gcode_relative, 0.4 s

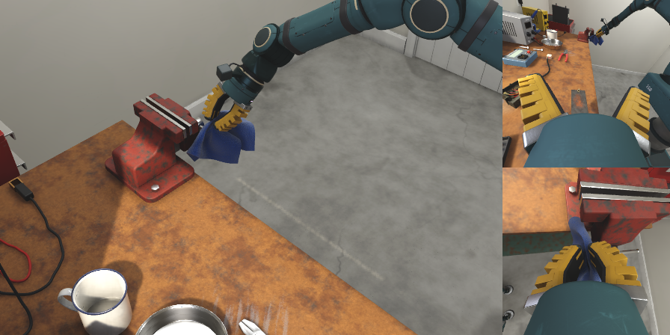R 356 -841 998, 65 -24 -73, 0 -95 31, 9. L 519 73 1089, -5 -99 -11, -100 4 5, 87. Camera 981 -98 1756, -51 -53 -68, -71 71 -1

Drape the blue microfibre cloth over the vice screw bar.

T1 G91 G1 X-0.2 Y-20.8 Z-4.2 A3.1 B0.1 C-0.2 S8.3
